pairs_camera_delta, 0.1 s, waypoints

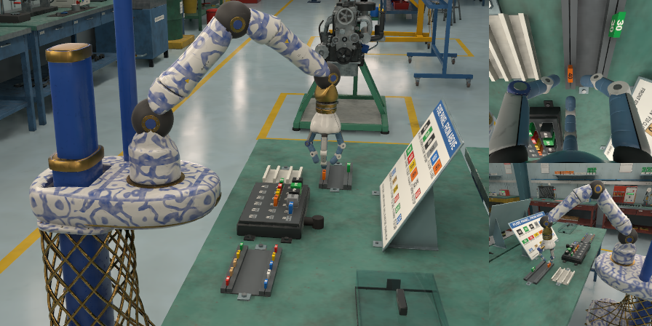R 233 -6 2005, 1 94 33, 77 20 -61, 37, tips 0 -28 146, 23 13 146, -23 13 145. Base. Camera 705, -1 -95 -32

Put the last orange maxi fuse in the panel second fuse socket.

position x=+0 y=+8 z=+3 rotation rx=+0.2 ry=+0.8 rz=-0.3 grip=-4 thumb thumb_x=+0 thumb_y=+2 thumb_z=+1 index index_x=-1 index_y=-1 index_z=+2 middle middle_x=+1 middle_y=-1 middle_z=+2 | base forward=+0 left=+0 turn_left=+0.0
